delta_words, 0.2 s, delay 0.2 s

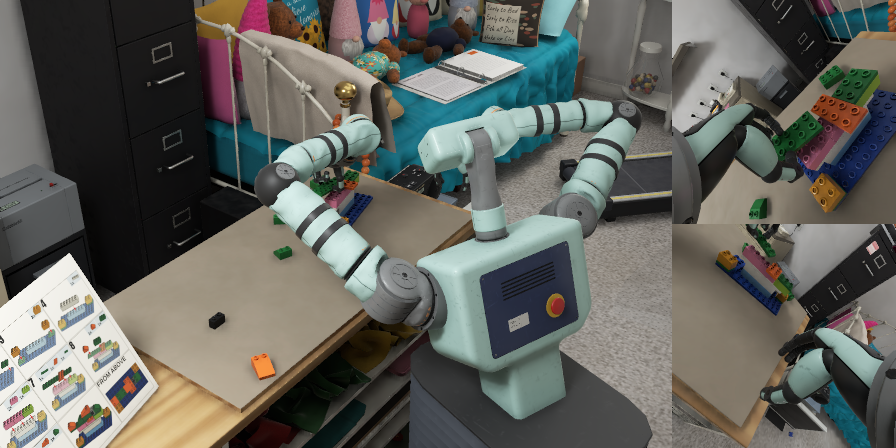R 275 997 1789, 0 100 0, -81 0 58, 50, tips 13 8 104, 20 71 106, 5 70 105. L -25 986 1747, -1 100 0, 81 1 -58, 16, tips 15 -20 91, 15 -60 91, 5 -38 53. Base. Camera 1092, 0 53 85, 100 1 0

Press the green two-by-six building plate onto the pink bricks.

R away 1 open 1t500500500i500500500m500501500 L right 3 down 7 near 3 tipaway 0 close 15t501485493i502514494m500500500 B500500500
